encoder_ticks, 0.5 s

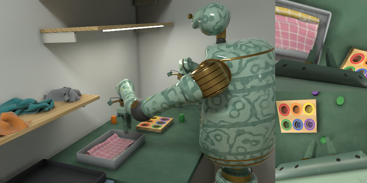R joints 7 60 5 135 108 -125 71, 373 -355 139, 24 5 -97, 18 -98 -1, 30. L joints 67 -4 -59 61 90 -125 95, 536 -21 66, 0 1 -100, -2 -100 -1, 28. Torso joints 311. Base. Camera -109 1133 579, 43 -87 -24, -90 -43 -5
2129,2733,2106,3583,3273,623,2857,30,2813,2000,1380,2747,3071,625,3133,28,311,0,0,2048

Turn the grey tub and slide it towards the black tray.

2129,2732,2107,3582,3273,624,2856,30,2809,1989,1381,2724,3046,654,3121,28,311,0,0,2048
